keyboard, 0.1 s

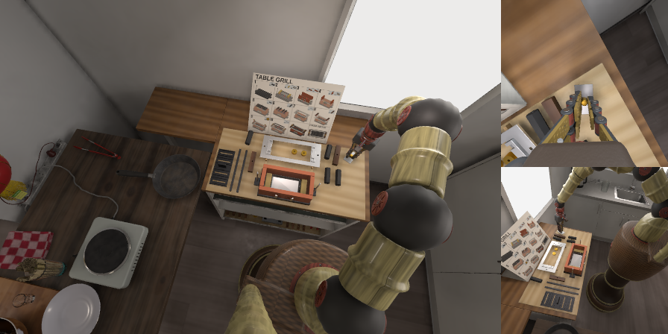R 506 1014 518, 1 100 0, 76 0 -65, 12. Base. Camera 1048, 0 91 41, 100 0 0

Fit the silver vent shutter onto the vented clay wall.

> a2 r8 s1 q1 x12
